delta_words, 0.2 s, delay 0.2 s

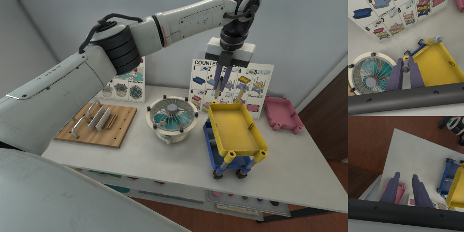R 572 211 229, 0 100 0, -100 0 -3, 32. L 177 307 432, 8 98 15, 88 0 -48, 15. Base. Head 23 48. Camera 596, 0 74 67, 100 0 0

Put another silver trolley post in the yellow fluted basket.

R right 0 tipaway 0 L down 11 ccw 1 close 15 B500500500
